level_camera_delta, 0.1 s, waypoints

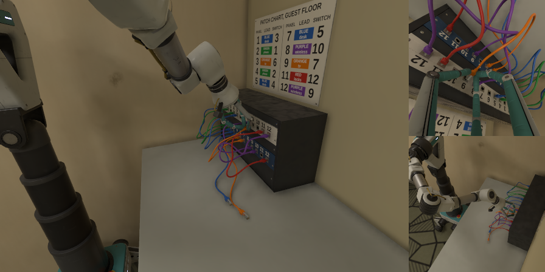R 126 256 661, 44 80 42, -59 -9 80, 7, tips 0 -22 198, 4 1 199, -4 0 199. Base. Camera 1262, -3 40 92, 100 6 0

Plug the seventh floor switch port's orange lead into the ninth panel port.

R504503497500500500505t500509498i486493494m514494494 B500501500
